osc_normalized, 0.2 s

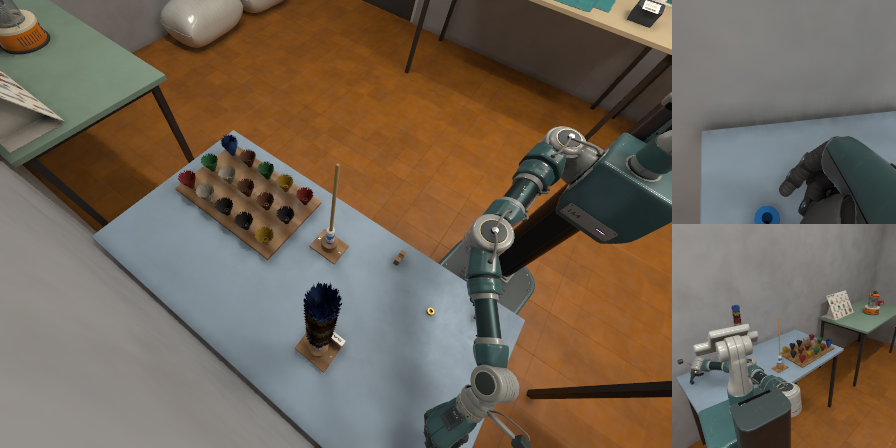R 784 103 32, 20 41 -89, 91 -42 1, 26, tips 15 18 124, 15 76 126, 7 43 74, -10 40 66, -21 40 59. Base. Camera 938 -173 898, -38 -32 -87, -73 68 6

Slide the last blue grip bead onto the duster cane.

[0.039, 0.024, -0.083, 0.000, 0.000, 0.000, 0.46, 0.000, 0.000, 0.000, 0.000, 0.000, 0.000, 0.000, 0.000, 0.000, 0.000, 0.000, 0.000, 0.000, 0.000, 0.000, 0.000, 0.000, 0.000]
